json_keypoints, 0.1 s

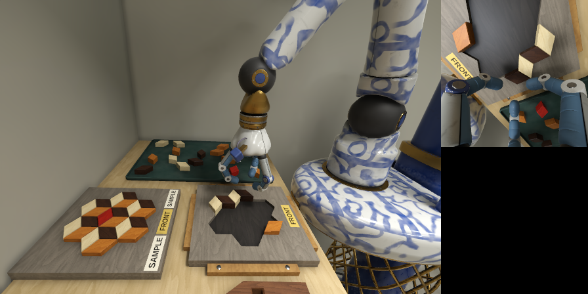R 368 51 58, -3 1 -100, 53 -85 -2, 42, tips 0 -30 133, 25 15 133, -25 14 132. Base. Camera 462 467 338, -5 -91 -41, -100 3 5
{"arm": {"points": [371.0, 50.1, 177.5, 351.0, 77.6, 58.3, 384.1, 24.8, 56.9], "thumb": [0.0, -29.5, 132.6], "index": [25.3, 15.0, 132.9], "middle": [-24.7, 14.3, 132.4]}, "base": [0.0, 0.0, 0.000]}

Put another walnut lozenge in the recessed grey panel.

{"arm": {"points": [397.3, -5.2, 177.3, 378.3, 21.4, 57.8, 410.9, -31.5, 57.0], "thumb": [0.0, -30.2, 132.6], "index": [25.8, 15.5, 132.8], "middle": [-25.0, 14.4, 132.5]}, "base": [-0.1, -0.1, 0.000]}
